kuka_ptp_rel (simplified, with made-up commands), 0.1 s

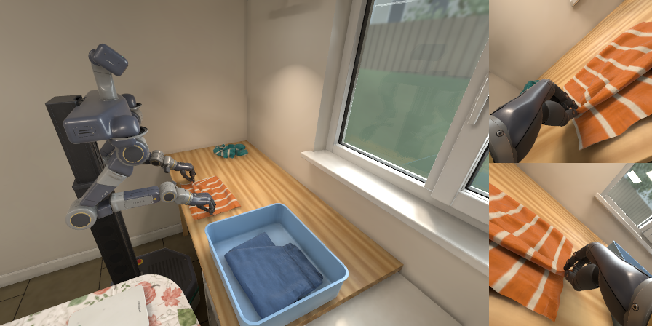R joints -4 -41 5 128 8 -35 -5, 336 -201 837, 28 2 -96, 96 4 28, 0, tips 17 45 122, 23 57 125, 4 52 123, -13 51 122, -27 52 109. L joints -10 -37 -17 126 -36 -42 33, 328 108 836, 27 -1 -96, -96 5 -28, 0, tips 16 -43 124, 22 -53 127, 5 -42 123, -13 -47 122, -27 -49 109. Torso joints 592. Base. Camera 139 -1055 1542, 37 81 -46, 91 -41 0

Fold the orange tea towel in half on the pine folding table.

R: PTP_REL {A1 0.03, A2 -1.35, A3 -0.10, A4 -0.06, A5 -0.03, A6 1.87, A7 -0.15}
L: PTP_REL {A1 -0.32, A2 -1.30, A3 0.63, A4 -0.17, A5 -0.26, A6 2.12, A7 0.43}
